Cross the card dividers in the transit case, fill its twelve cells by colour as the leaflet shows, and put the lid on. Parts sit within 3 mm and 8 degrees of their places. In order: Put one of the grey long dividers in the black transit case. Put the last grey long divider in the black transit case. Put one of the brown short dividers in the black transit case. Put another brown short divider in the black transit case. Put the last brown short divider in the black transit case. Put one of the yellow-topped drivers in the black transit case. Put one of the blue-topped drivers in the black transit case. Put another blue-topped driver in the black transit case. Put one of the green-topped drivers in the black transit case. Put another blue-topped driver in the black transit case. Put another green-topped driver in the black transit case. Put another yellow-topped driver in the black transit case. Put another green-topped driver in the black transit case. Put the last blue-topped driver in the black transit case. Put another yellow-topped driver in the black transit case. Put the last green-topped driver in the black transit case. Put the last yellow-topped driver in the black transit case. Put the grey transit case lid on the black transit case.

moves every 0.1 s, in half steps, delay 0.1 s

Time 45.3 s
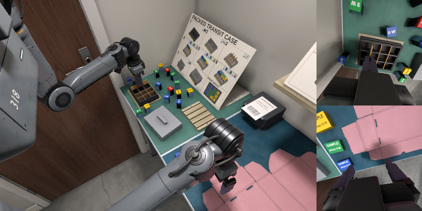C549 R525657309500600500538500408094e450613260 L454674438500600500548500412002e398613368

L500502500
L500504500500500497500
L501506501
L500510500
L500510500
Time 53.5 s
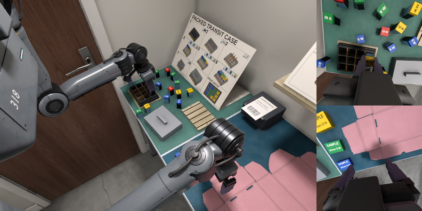C549 R525657309500600500538500408094e450613260 L470671425512599507548500413023e395612362

L500528500
L500528500
L500522500
L500512500
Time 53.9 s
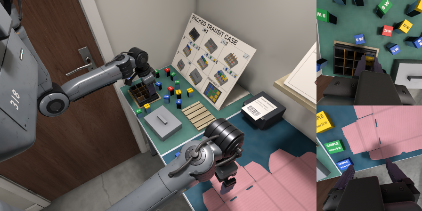C549 R525657309500600500538500408094e450613260 L470677425512599506548500413023e396613362

L500506500501500499511
hold
hold
hold
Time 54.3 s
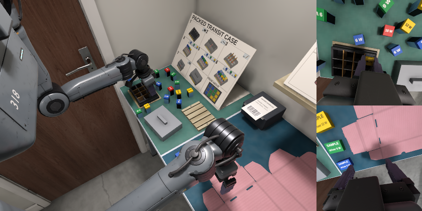C549 R525657309500600500538500408094e450613260 L471678425513599507548500413024e396612362

L500496500
L499482501
L496470504500496500500
L481472515500478500500
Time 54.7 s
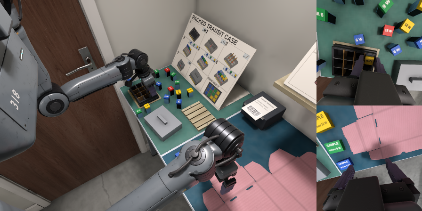C549 R525657309500600500538500408094e450613260 L470677425513599507549500413034e396612362

L467482529500460500500
L454492542500444500500
L446498550501434499500
L440500553501430499500
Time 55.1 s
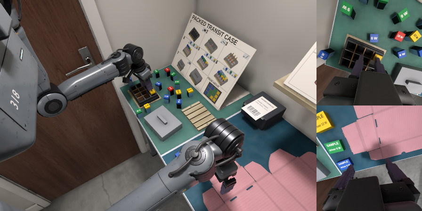C549 R525657309500600500538500408094e450613260 L464672431510599510571500429034e394612362

L439500552501428499500
L441500552503428500500
L441500552503430500500
L443500550501432501500
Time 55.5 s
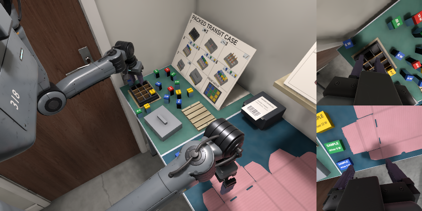C549 R525657309500600500538500408094e450613260 L449672444503599516599499484034e392612366

L446500545501438501500
L463508531501456501500
L480514517501474501500
L491510506
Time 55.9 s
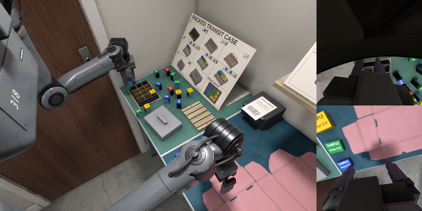C549 R525657309500600500538500408094e450613260 L439673452497599517598500522034e392613370

L496502501500498500500
L497500500500500500500
hold
L503502500
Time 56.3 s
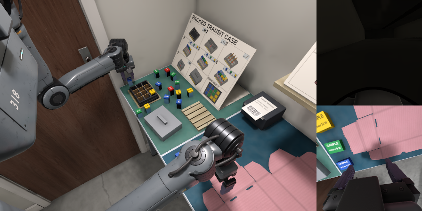C549 R525657309500600500538500408094e450613260 L438674453495598517596500527034e392613371

L500508500
L500514500
L500518500
L500518500
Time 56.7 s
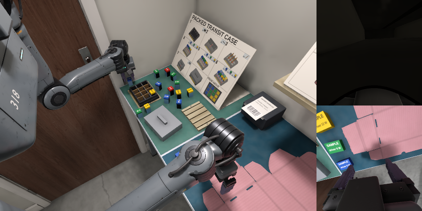C549 R525657309500600500538500408094e450613260 L438677453495598517596500526034e393613370

L500514500
L500510500500500500483
hold
hold
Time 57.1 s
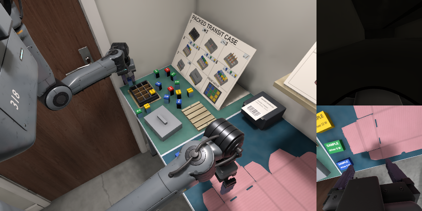C549 R525657309500600500538500408094e450613260 L438679453495598517596500526034e395613369

hold
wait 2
L500498500
L500486500
L500468500
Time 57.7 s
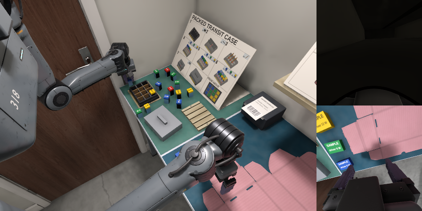C549 R525657309500600500538500408094e450613260 L438679453495598517596500526023e395613369

L503446500500506500500
L507434499500516500500
L517450495500534500500
L527472490500550500500
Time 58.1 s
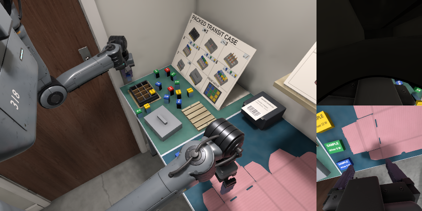C549 R525657309500600500538500408094e450613260 L439669453496598517598500521023e389612372

L531490486500558500500
L534498486500562500500
L534500486500564500500
L534498486500564500500
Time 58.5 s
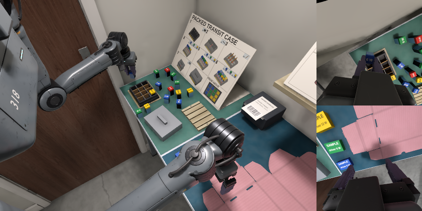C549 R525657309500600500538500408094e450613260 L446665450505598517596500472023e393613366

L534500486500564500500
L533500488499564499500
L531500486499562499500
L528502486500558500500
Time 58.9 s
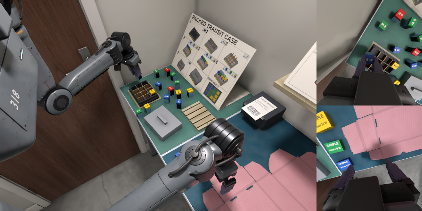C549 R525657309500600500538500408094e450613260 L453665447512598513575500434023e399613363

L521512490500542500500
L514524495500526500500
L506526497
L501520499
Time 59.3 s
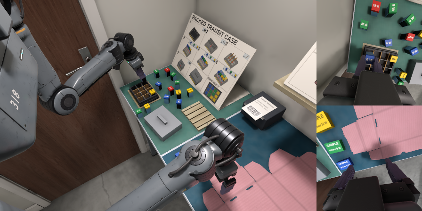C549 R525657309500600500538500408094e450613260 L458668445515598508549500413023e404612362

L500510500500500500500
L500502500
hold
hold
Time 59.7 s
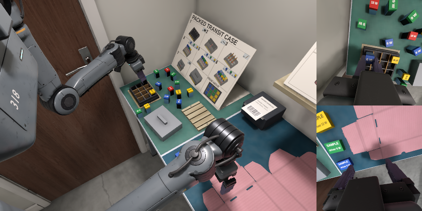C549 R525657309500600500538500408094e450613260 L458670445515598508548500412023e404612362

L497506500
L499514501
L500524500
L500528500
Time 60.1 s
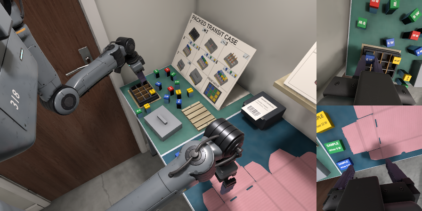C549 R525657309500600500538500408094e450613260 L458673445515599508548500412023e404612362

L500526500
L500518500
L500512500
L499506501500500500511
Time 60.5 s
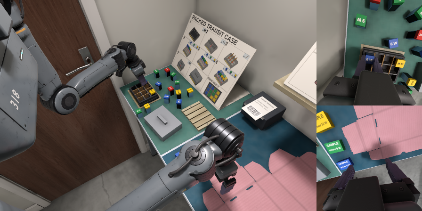C549 R525657309500600500538500408094e450613260 L458678445515598508548500412023e404612363

hold
L500500500
hold
hold
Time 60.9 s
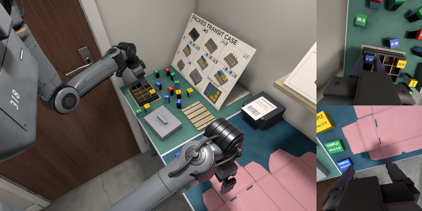C549 R525657309500600500538500408094e450613260 L458678445515598508548500412034e404612363

hold
L500498500
L501486499
L504474496500504500500
L517472483500514503500
L534478466497526506500
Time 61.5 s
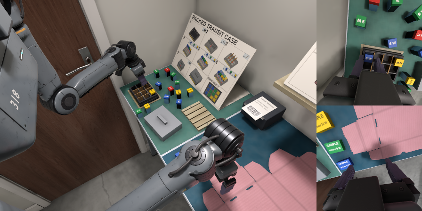C549 R525657309500600500538500408094e450613260 L458675445515598508547500412034e404612362

L554488447497542508500
L572496433497554511500
L576502426498558513500
L579500426498560513500
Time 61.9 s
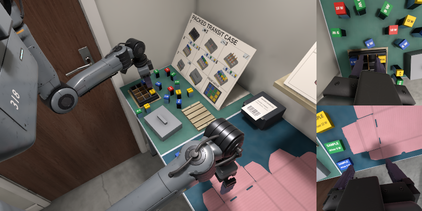C549 R525657309500600500538500408094e450613260 L469672433510599502519500402034e402613365

L572502430498558513500
L566502439500550508500
L544508460500534506500
L523512478500518503500
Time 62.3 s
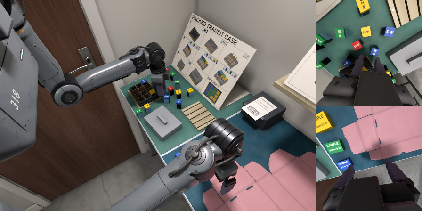C549 R525657309500600500538500408094e450613260 L485673418502600500476500403034e406612373

L509508492
L503504497500502500500
hold
hold
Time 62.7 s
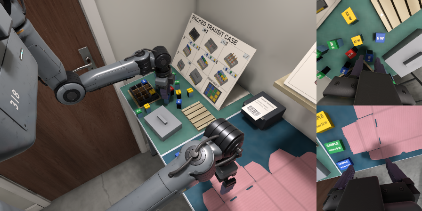C549 R525657309500600500538500408094e450613260 L488675415500600500468500405034e408612374

L499506501
L500512500499498499500
L500518500
L500518500500498500500
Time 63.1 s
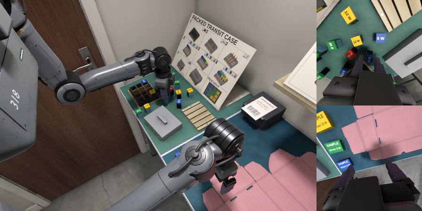C549 R525657309500600500538500408094e450613260 L488676415500600500469500405034e408612374

L499514501
L500510500500500500483
hold
hold
